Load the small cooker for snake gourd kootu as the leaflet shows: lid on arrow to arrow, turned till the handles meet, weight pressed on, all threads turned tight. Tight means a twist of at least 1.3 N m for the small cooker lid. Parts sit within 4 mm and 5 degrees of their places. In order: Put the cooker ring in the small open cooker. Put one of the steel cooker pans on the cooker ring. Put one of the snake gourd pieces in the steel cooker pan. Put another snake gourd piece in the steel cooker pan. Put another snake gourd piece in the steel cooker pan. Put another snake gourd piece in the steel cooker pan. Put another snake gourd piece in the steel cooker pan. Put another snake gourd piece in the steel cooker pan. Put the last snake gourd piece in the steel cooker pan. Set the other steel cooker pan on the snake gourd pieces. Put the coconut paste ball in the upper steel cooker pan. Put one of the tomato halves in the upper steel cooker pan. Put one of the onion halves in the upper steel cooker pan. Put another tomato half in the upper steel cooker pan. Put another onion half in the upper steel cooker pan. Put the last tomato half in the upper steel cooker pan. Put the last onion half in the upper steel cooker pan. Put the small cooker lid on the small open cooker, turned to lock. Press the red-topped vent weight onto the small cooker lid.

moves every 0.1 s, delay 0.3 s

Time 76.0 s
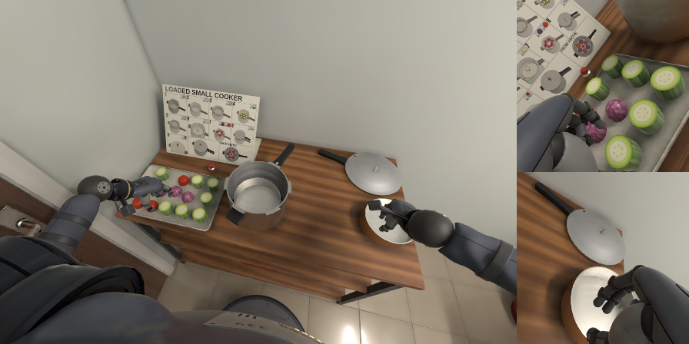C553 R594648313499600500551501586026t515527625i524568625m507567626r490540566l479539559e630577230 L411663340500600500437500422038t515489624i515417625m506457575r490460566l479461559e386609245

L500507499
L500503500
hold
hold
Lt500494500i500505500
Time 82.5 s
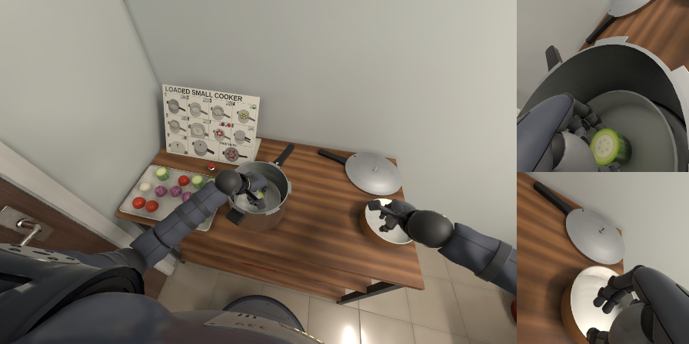C553 R594648313499600500551500586026t515527625i524568625m507567626r490540566l479539559e630577230 L497664345500600500434500425025t515481624i515426625m506455563r490457556l478458551e421625276

Lt499502500i500497500
Lt499503500i500497500
Lt500502500
Lm500500501r500501501l500500501
Lt500501500m500501505r500502504
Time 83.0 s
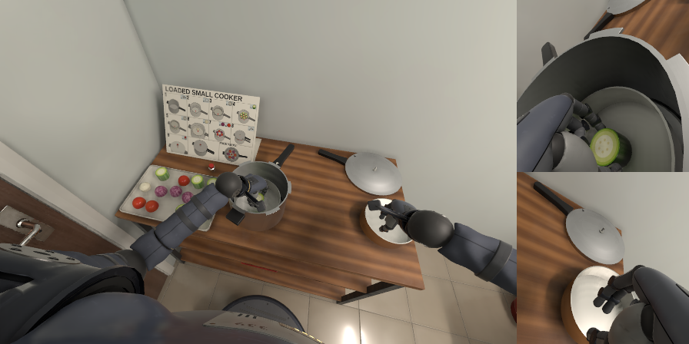C553 R594648313499600500551500586026t515527625i524568625m507567626r490540566l479539559e630577230 L497666345500600500434500425028t515483624i515423625m506455563r490457556l478458551e421626275

Lm500502507r500501503l501502505
Lm500501507r500502506l500501503
Lm500500506r500501505l501503504
Lm500499504r500500504l501502503
Lr500500502
L500497500m500500501r500500502l500500502
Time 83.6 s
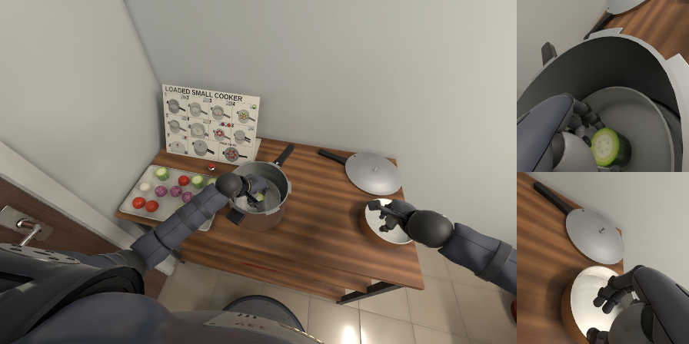C553 R594648313499600500551500586026t515527625i524568625m507567626r490540566l479539559e630577230 L497666345500600500434500425031t515485624i515421625m506457570r490459560l479460555e421626275

L500491500m500500501
L500480500i500499500r500500502
L500467500l500499501
L499455500
L499448500500499501500
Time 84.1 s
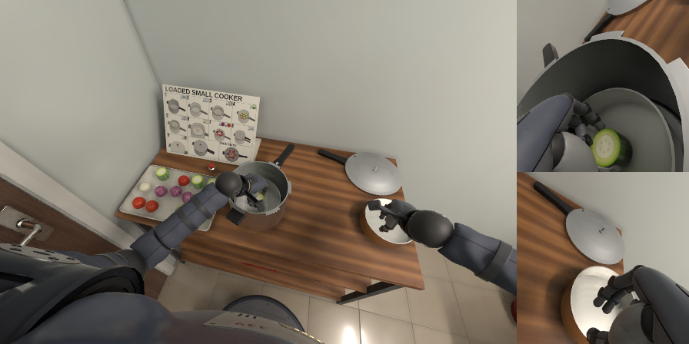C553 R594648313499600500551500586026t515527625i524568625m507567626r490540566l479539559e630577230 L497664345500600500434500425031t515485624i515421625m506457574r490460565l479462558e421626275

L494448502500498501500t500505500i500496500
L485451506500497501500
L472464511501495502500
L460484517502492503500
L453502520502490503500e478495492
